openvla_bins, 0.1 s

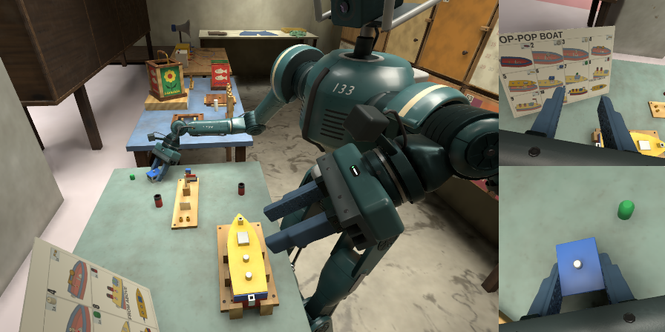R -366 38 1079, -45 90 2, -74 -38 55, 40. L 33 71 326, -84 46 30, 1 -54 84, 40. Base. Camera 1441, 2 -84 -54

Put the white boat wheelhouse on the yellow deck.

128 119 119 128 125 126 71 128 128 128 128 128 128 93 128 128 128
